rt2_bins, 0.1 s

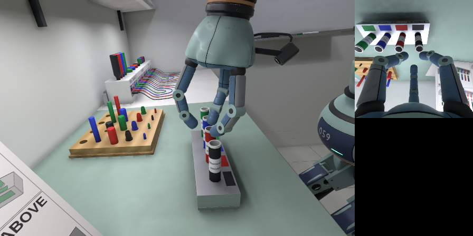R 446 242 144, 20 0 -98, 49 86 10, 28, tips 0 -22 147, 19 11 146, -19 11 146. Base. Camera 475 514 277, 6 -91 -41, -100 -3 -9

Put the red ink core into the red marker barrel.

0 139 114 129 128 128 128 204 128 128 128 128 128 128 128 128 128 128 128 128
